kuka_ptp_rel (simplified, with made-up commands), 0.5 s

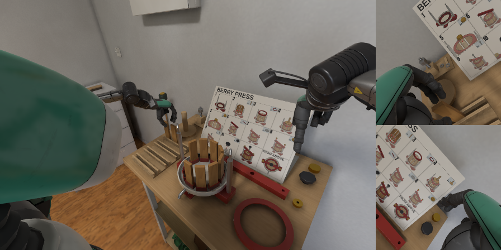R joints 133 65 -100 106 -97 76 -136, 559 -262 293, 0 0 -100, 100 -1 0, 96, tips 15 -12 123, 23 106 124, 6 106 125, -10 40 66, -21 39 60. L joints 117 58 -102 101 75 -50 33, 628 210 186, 12 -3 -99, -95 29 -12, 27, tips 15 -26 124, 24 -68 125, 7 -68 125, -10 -40 66, -22 -39 59. Torso joints 177. Base. Camera 119 -205 580, 71 44 -54, 47 -88 -10

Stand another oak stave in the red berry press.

R: PTP_REL {A1 0.13, A2 -0.01, A3 0.09, A4 -0.06, A5 0.09, A6 0.12, A7 -0.07}
L: PTP_REL {A1 -3.12, A2 -5.66, A3 -0.59, A4 -13.62, A5 5.84, A6 4.80, A7 -9.26}
SET_torso({t1 -0.9})
